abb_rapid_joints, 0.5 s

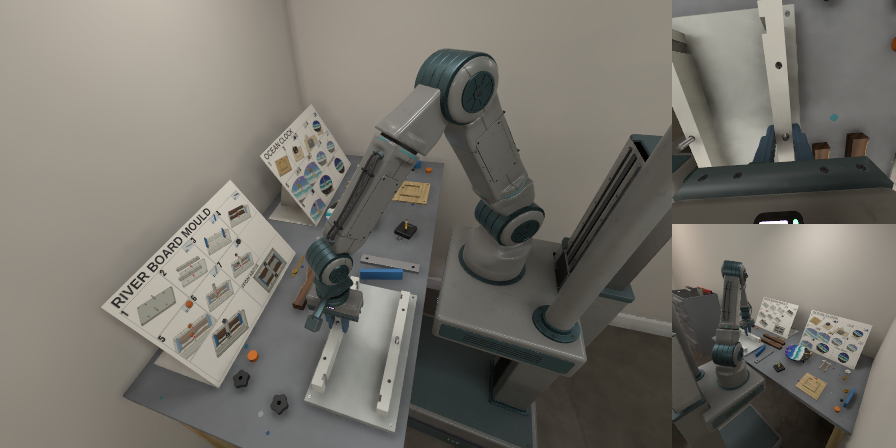R joints -37 26 11 115 -8 39 139, 372 322 63, 0 0 -100, 100 7 0, 22. Torso joints 519. Base. Camera 181 643 704, 35 -66 -66, -92 -39 -9
MoveAbsJ [-36.8,26.0,11.1,115.5,-7.9,38.9,139.1], vmax, fine, tool0;
g_MoveTo 21.7;
Set_torso [519.0];
Set_base [0.0,0.0,0.0];

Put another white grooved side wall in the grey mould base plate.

MoveAbsJ [-37.1,27.3,10.6,116.0,-8.3,37.1,139.4], vmax, fine, tool0;
g_MoveTo 0.0;
